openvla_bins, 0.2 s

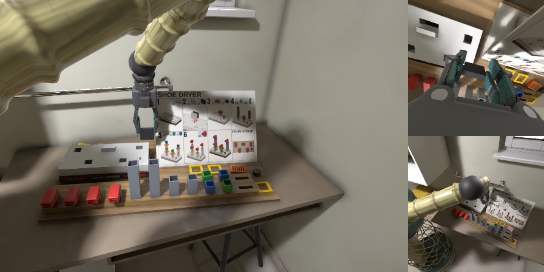R -211 -37 914, -6 86 51, 98 -4 18, 49. Camera 633, 6 -86 -51

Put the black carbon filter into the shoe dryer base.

91 121 133 128 128 128 98
